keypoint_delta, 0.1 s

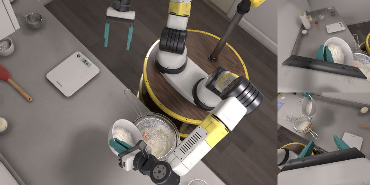R 14 1005 710, -7 76 -64, -99 0 11, 80. L 19 1055 308, -60 58 55, 80 35 49, 7. Camera 1308, 9 89 44, 99 -10 0

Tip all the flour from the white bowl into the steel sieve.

R500500500 L525498506478487491491488499
